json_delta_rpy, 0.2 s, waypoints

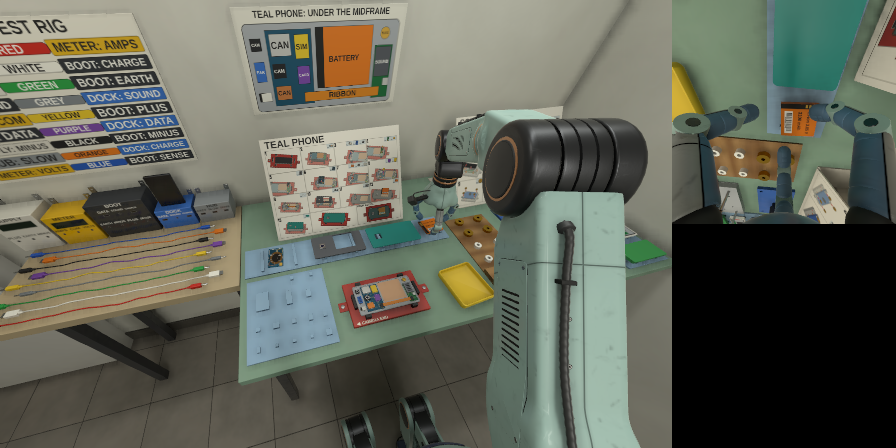R 506 -227 857, -4 -6 -100, 90 -43 -1, 63, tips 0 -39 142, 34 20 141, -34 20 142. Base. Head -14 46. Camera 62 190 1396, 68 -17 -72, -25 -97 0

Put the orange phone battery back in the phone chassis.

{"arm": {"position": {"x": 19.9, "y": -27.8, "z": -5.0}, "rotation": {"roll": -0.4, "pitch": -0.4, "yaw": -0.2}, "grip": 0.45, "thumb": {"thumb_x": 0.0, "thumb_y": -0.1, "thumb_z": 0.0}, "index": {"index_x": 0.3, "index_y": 0.2, "index_z": 0.1}, "middle": {"middle_x": -0.2, "middle_y": 0.2, "middle_z": 0.1}}, "base": {"forward": -0.1, "left": 0.0, "turn_left": 0.0}}
